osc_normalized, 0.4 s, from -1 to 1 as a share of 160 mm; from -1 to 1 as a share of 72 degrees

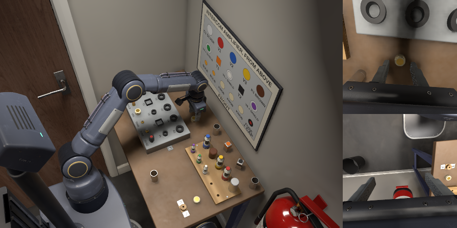R 329 -300 222, 1 0 -100, -3 100 0, 110. L 606 313 46, 0 0 -100, -3 100 0, 46. Camera 166 -464 1224, 23 56 -80, 92 -39 0

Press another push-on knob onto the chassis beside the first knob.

[0.000, 0.000, 0.000, 0.000, 0.000, 0.000, -1.00, -0.004, 0.005, -0.004, 0.000, 0.000, 0.000, 0.17]
